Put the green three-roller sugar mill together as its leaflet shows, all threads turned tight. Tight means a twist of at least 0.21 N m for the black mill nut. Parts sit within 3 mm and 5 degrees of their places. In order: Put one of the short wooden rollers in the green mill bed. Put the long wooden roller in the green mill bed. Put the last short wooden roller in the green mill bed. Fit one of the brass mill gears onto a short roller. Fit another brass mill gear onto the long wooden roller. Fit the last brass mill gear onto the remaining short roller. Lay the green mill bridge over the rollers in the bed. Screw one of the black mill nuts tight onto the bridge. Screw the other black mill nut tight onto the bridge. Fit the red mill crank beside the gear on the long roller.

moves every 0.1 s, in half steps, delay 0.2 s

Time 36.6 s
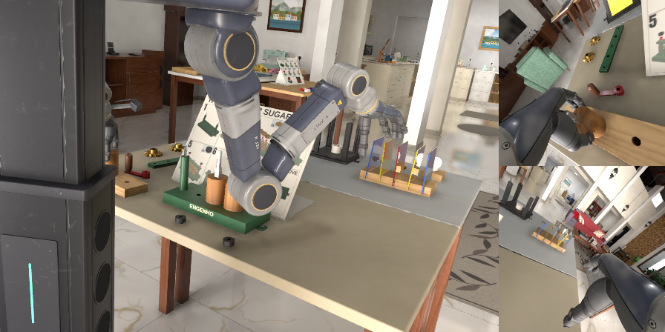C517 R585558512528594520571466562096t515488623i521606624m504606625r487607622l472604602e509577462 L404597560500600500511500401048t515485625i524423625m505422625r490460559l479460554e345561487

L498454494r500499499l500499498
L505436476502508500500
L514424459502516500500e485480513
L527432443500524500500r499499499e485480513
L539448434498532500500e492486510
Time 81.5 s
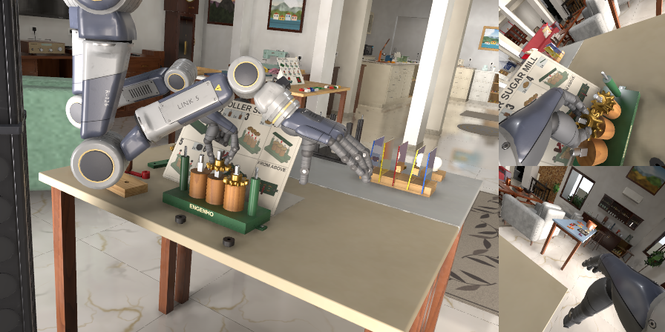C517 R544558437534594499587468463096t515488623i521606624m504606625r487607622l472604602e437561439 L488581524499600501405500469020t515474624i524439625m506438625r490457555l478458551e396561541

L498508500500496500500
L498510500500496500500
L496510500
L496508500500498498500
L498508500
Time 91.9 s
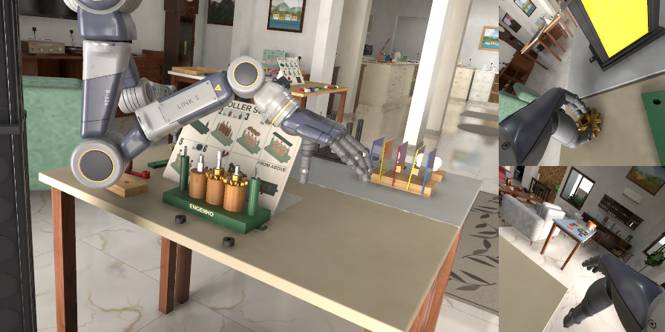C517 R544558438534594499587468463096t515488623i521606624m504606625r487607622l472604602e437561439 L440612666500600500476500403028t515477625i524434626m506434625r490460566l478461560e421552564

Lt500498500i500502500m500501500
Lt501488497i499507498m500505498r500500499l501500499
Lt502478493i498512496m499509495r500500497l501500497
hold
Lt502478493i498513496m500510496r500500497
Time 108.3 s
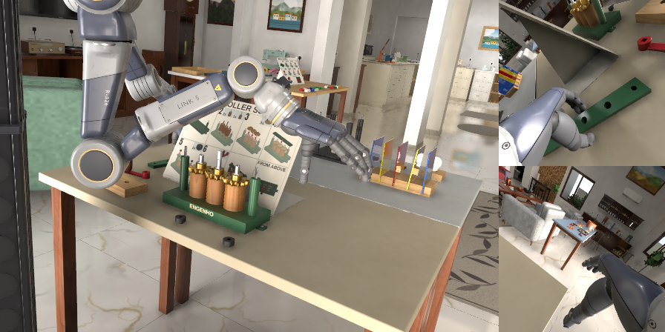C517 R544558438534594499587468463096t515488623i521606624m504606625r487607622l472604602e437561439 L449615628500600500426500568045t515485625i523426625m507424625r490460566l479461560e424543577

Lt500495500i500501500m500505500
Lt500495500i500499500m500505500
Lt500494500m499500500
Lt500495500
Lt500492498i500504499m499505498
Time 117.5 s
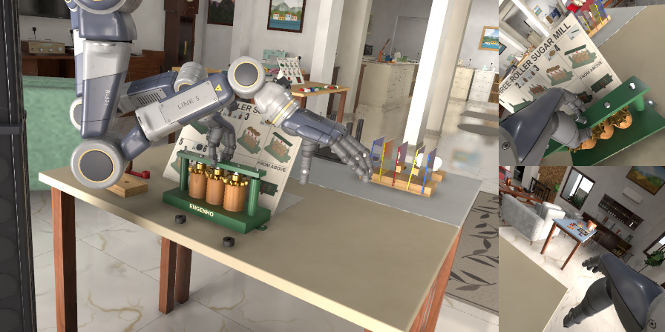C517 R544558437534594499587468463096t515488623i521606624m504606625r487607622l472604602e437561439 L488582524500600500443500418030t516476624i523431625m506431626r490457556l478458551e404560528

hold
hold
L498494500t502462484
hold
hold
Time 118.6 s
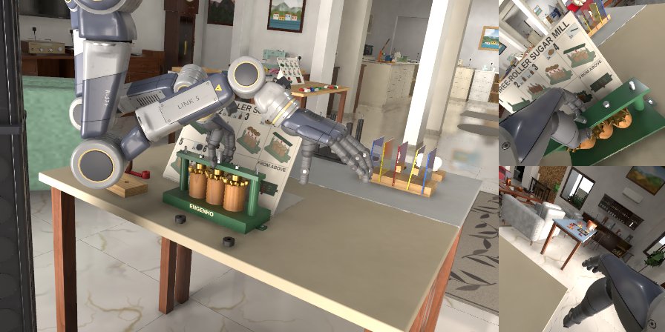C517 R544558437534594499587468463096t515488623i521606624m504606625r487607622l472604602e437561439 L488583524500600500443500418030t515476624i523431625m506431626r490457556l478458551e403560528

Lt500502500i500496500m500496500
Lt500507500i500493500m500493500r500501502l500501501
Lt500510499i500491500m500492499r500502504l500502504
Lt500507499i500495500l501503504
Lt500502500r500501506l501502505
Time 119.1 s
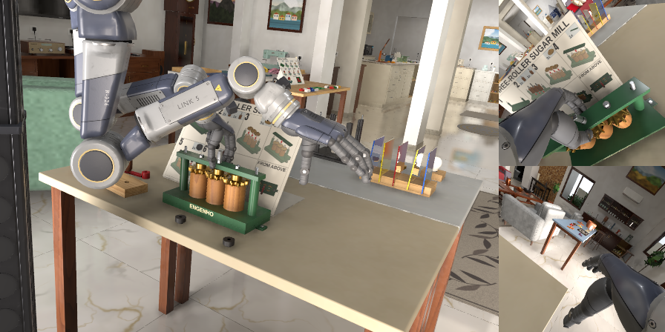C517 R544558437534594499587468463096t515488623i521606624m504606625r487607622l472604602e437561439 L488583524500600500443500418040t515481625i523426626m506426626r490457556l478458551e403560528

Ll501500503
Lr500500504l500500503
L498498500l500500503
Lr500500502l500500502
hold
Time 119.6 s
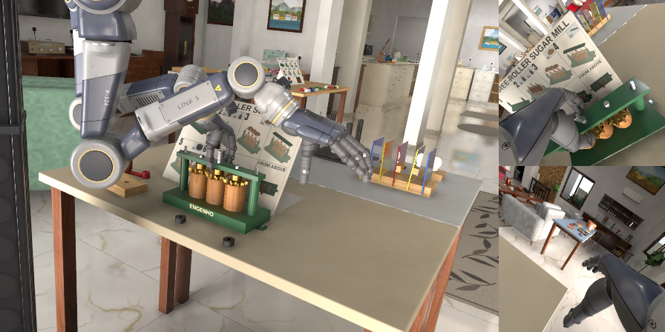C517 R544558437534594499587468463096t515488623i521606624m504606625r487607622l472604602e437561439 L488583524500600500443500418051t515486625i523421626m506420625r490459564l478461557e403560528

L498496500r500500502l501500501
Lr500501501
hold
hold
L498476500t500505500i501495500m500495500
L502452496500502498500
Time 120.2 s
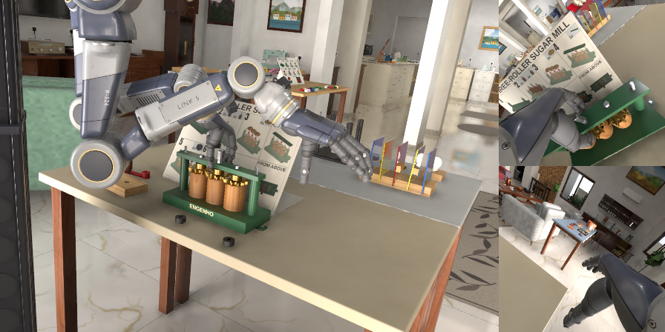C517 R544558437534594499587468463096t515488623i521606624m504606625r487607622l472604602e437561439 L488583524500600500443500418051t515486625i523421626m506420625r490460566l479461560e403560528

L511440480500512492500t500504500
L514440465499524486500
L508458448497528482500
L499484438497530480500
L483518437497532482500
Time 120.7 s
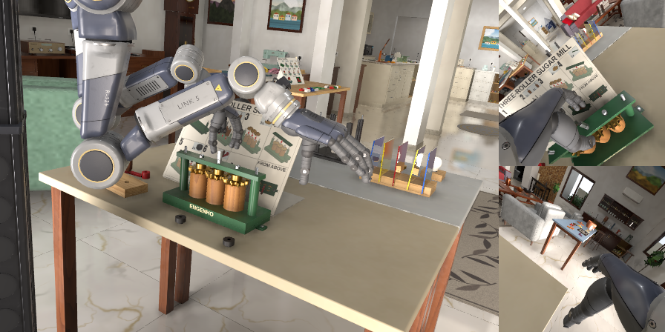C517 R544558437534594499587468463096t515488623i521606624m504606625r487607622l472604602e437561439 L491570518508600499433504426060t515491625i524416626m506415625r490460566l479461560e406560525

L469544442497534486500
L458562454500536492500
L454572466502536496500
L453574478506534504500
L453574486508532510500
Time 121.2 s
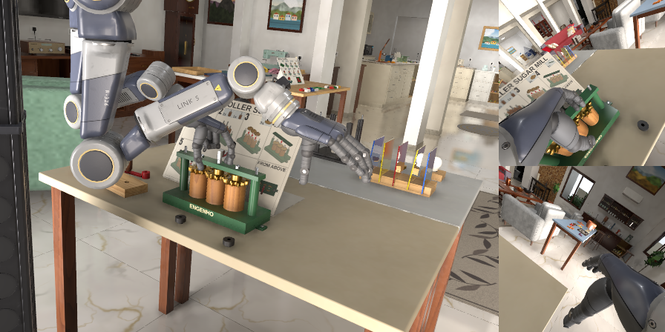C517 R544558437534594499587468463096t515488623i521606624m504606625r487607622l472604602e437561439 L484579502519598493414513451060t515491625i524416626m506415625r490460566l479461560e396561538

L452580494509522518500
L452584500511512523500
L458572504509504518500
L468552509506500510500
L482528505502500506500
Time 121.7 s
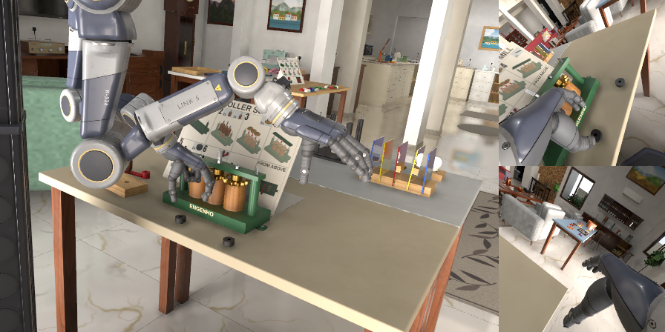C517 R544558437534594499587468463096t515488623i521606624m504606625r487607622l472604602e438561439 L471602500503600499404503471060t515491625i524416626m506415625r490460566l479461560e388559549

L494508502
L500498502500500500500
L500498500
L498502500t500495500i500504500m500504500
L496514498t500488500i500512500m500512500
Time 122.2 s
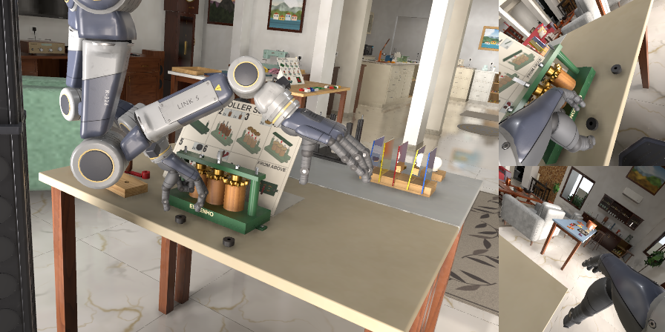C517 R544558437534594499587468463096t515488623i521606624m504606625r487607622l472604602e438561439 L468607501499600500404500471060t515491625i524416626m506415625r490460566l479461560e387559550

L494528498t500488500
L496532498500502498500t500489500i500512500m500512500
L498528500t500490500i500513500m500512500
L498516500500500500500t500489500i500512500m500512500
Lt500493500i499507500m500505500
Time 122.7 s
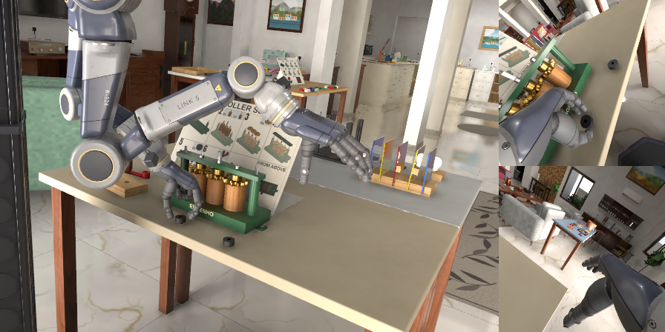C517 R544558437534594499587468463096t515488623i521606624m504606625r487607622l472604602e438561439 L467613501500600500404500472033t515478625i524430626m506429625r490460566l479461560e387559550

Lt500499499i499502499
Lt501491497i499505498m500503498r500500499l500500499
Lt502484495i499509497m500507497r500500497l500500497
Lt502479493i498510497m500509496
Li498510497r500500497l501500497
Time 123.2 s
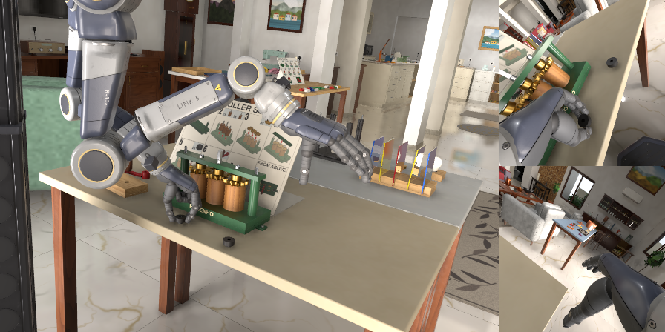C517 R544558437534594499587468463096t515488623i521606624m504606625r487607622l472604602e438561439 L467614501500600500404500471021t515472624i524437625m506436625r490460565l479461559e387559550

Li498511497m500510496r500500497l501499498
Lt502481494r500500497l501499498
Lr500500497l500500498
hold
Lr500499497l500500498
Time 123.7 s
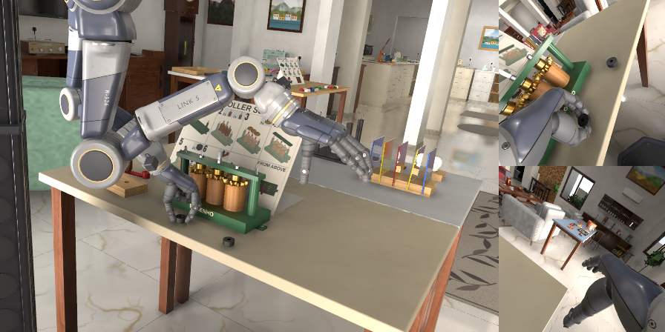C517 R544558437534594499587468463096t515488623i521606624m504606625r487607622l472604602e438561439 L467614501500600500404500471019t515471624i524438626m506436625r490460561l479460555e387559550

hold
hold
Lr499499498l500499498
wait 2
L492480506r500498499l500499499
L485458511500496500500e497496518
L475442523500484500500
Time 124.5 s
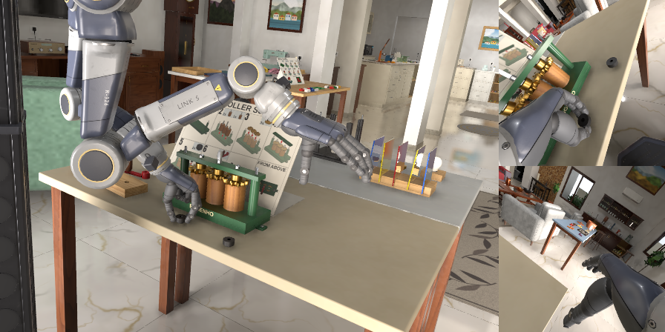C517 R544558437534594499587468463096t515488623i521606624m504606625r487607622l472604602e438561439 L467614501500600500404500471019t515471624i524438626m506436625r490459556l478459551e387559550

L466434532500472500500
L460436538502468500500
L458440540502466500500
L460442542500464500500
L464440544500464500500
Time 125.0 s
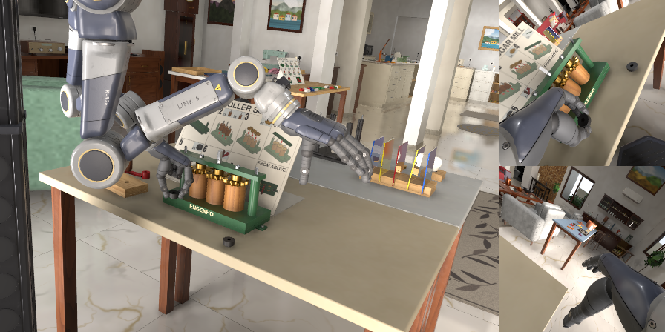C517 R544558437534594499587468463096t515488623i521606624m504606625r487607622l472604602e437561439 L460599508500600500411500455019t515471624i524438626m506436625r490457556l478458551e385557555

L472438547502466500500
L480438549502466500500
L492440552500464502500
L502444554500464502500
L510458545502472500500
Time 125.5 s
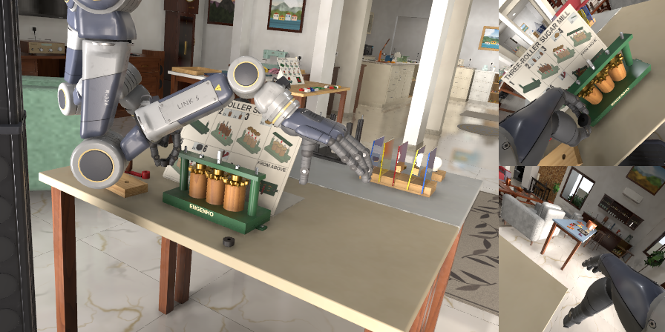C517 R544558437534594499587468463096t515488623i521606624m504606625r487607622l472604602e438561439 L452582520501600500430501428019t515471624i524438626m506436625r490457556l478458551e383557556

L517474533502480500500
L517482529500484500500e510508466
L517484529500484500500e506506460
L530484533502484498500e520506459
L544490536502484498500
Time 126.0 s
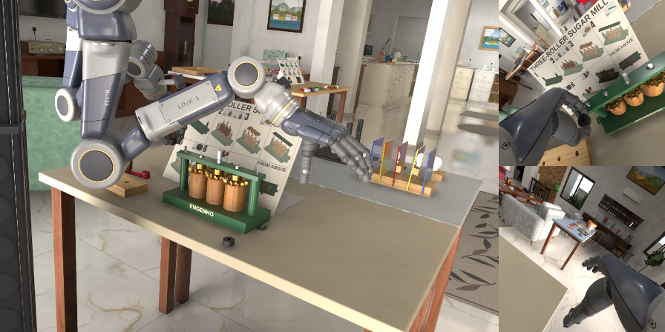C517 R544558437534594499587468463096t515488623i521606624m504606625r487607622l472604602e438561439 L455572532499600500450500413019t515471624i524438626m506436625r490457556l478458551e386559547

L535506526500490500500
L515522513500496500500
L502518504
hold
hold
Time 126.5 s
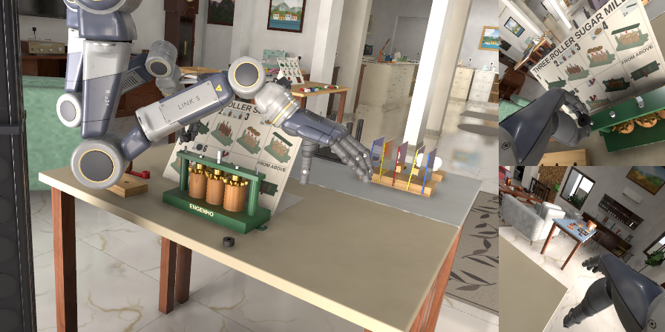C517 R544558437534594499587468463096t515488623i521606624m504606625r487607622l472604602e438561439 L464573539499600500460500408019t515471624i524438626m506436625r490457556l478458551e390560540

hold
hold
L500500500
hold
L498502504498500498500
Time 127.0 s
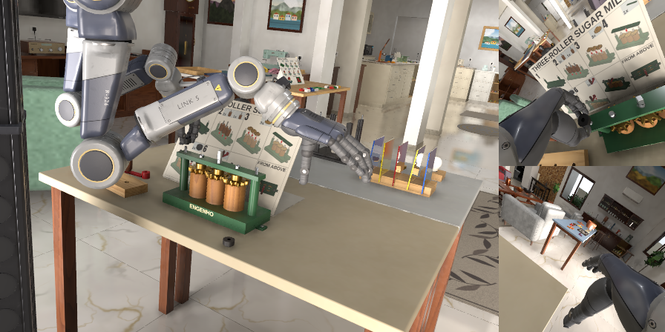C517 R544558437534594499587468463096t515488623i521606624m504606625r487607622l472604602e437561439 L463573539500600501460500408019t515471624i524438626m506436625r490457556l478458551e389560540

L496506506
L496508504
L498510500
L498512500
L498512500
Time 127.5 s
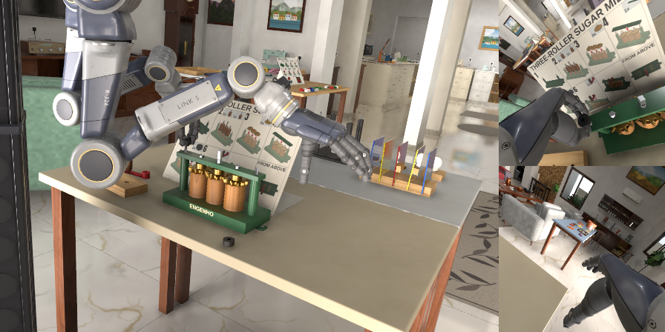C517 R544558437534594499587468463096t515488623i521606624m504606625r487607622l472604602e437561439 L463575540501600500460500408019t515471624i524438626m506436625r490457556l478458551e388560541

L498510500
L498508498
L498510498
L498508500
L498498500
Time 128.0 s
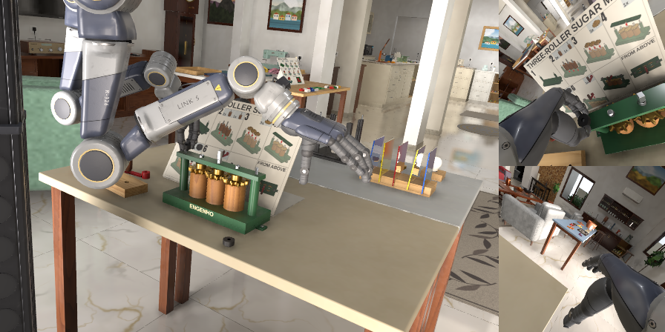C517 R544558437534594499587468463096t515488623i521606624m504606625r487607622l472604602e438561439 L463578540501600500460500408019t515471624i524438626m506436625r490457556l478458551e386560542

hold
hold
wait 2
Lt503481494m499510496
L500500500500502500500
L500500500500536500500
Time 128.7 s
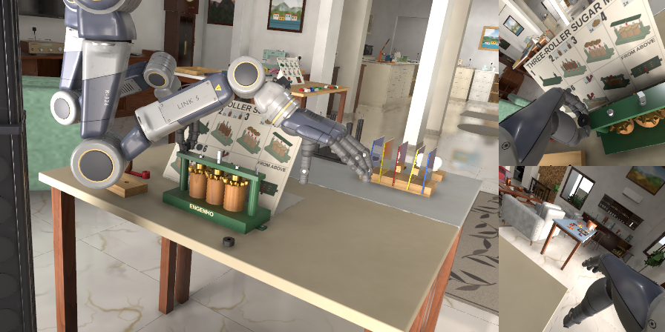C517 R544558437534594499587468463096t515488623i521606624m504606625r487607622l472604602e438561439 L463578540501600500460500408019t515471624i524438626m506437625r490457556l478458551e386560542

L498500500500578500500
L498500500500600498500
L498500500500602498500e416464536
L498500500500568498500
L500498498
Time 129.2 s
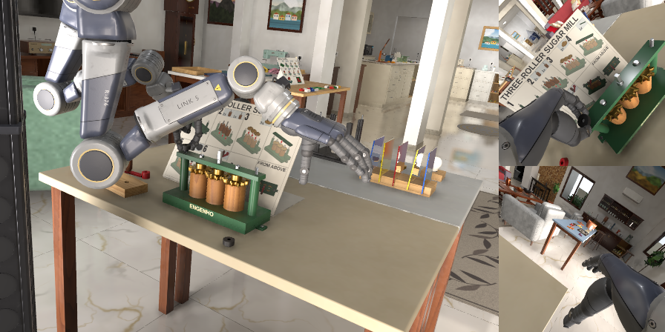C517 R544558437534594499587468463096t515488623i521606624m504606625r487607622l472604602e438561439 L463579540500600500416500446018t516471624i524439626m505437625r490457556l478458551e372555548

L500500498500504500500
Lt500481494m500508497
hold
Lt499484495i499508497m500507497
L500500500t500493499i500504499m500503499
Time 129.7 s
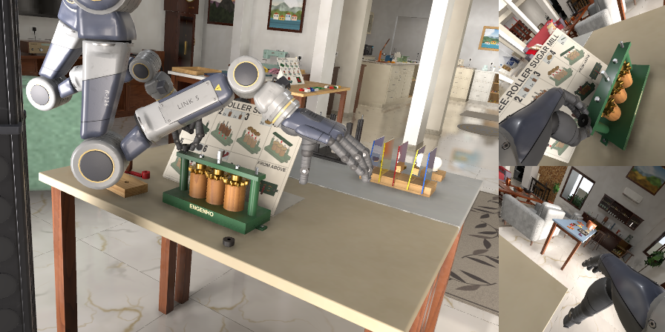C517 R544558437534594499587468463096t515488623i521606624m504606625r487607622l472604602e438561439 L463578540501600500406500465018t516472624i524439626m505438625r490457556l478458551e366552550

L502500502t501500500i500499500m500499500
L502500502t501501500i500498500m500498500
L502500502t501502499i499496500m500496500
L504500502t500502499i500495500m500496500
L504500502t500508499i500487500m500490500r500501504l500501503
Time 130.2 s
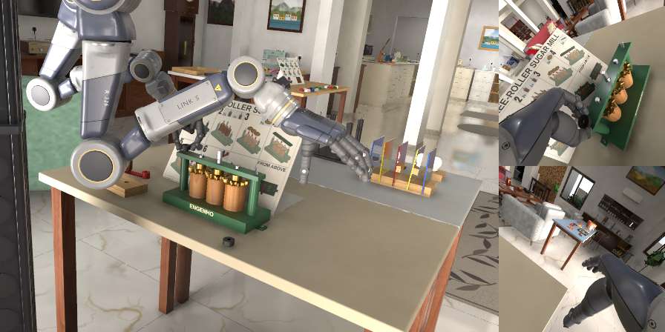C517 R544558437534594499587468463096t515488623i521606624m504606625r487607622l472604602e438561439 L464578540501600499406500465023t516475625i524438625m505436625r490457556l478458551e367553550

L502498502t499510500i500487500m500489501r500501503
L502498502502500500500t499510500m501491501r500502507l501502506
L502498502t499503501r500501504l500501503
L502500502t499498500
L502500502500502500500r500500502l500500502
